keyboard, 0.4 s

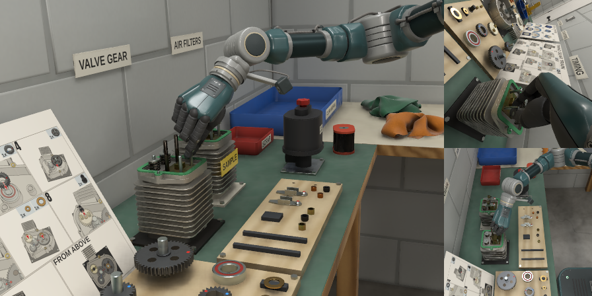R -70 258 895, -44 89 10, -38 -8 -92, 0, tips 15 38 124, 16 54 126, 7 43 66, -10 41 59, -21 40 54. Base. Camera 1240, -1 28 96, 100 5 0

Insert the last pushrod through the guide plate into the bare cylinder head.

> f1 thumb 0 -2 2 index 0 2 1 middle 0 1 -1 little 0 1 -2
